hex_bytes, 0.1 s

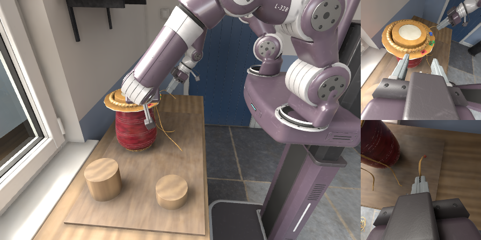R -49 422 970, -56 82 -10, -24 -4 97, 3. L -115 297 611, -11 53 84, 99 0 14, 60. Base. Camera 616, 1 53 85, 100 -2 0

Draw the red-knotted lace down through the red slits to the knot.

8876D079987D8E589BFFF8008008008008008005CC800800800
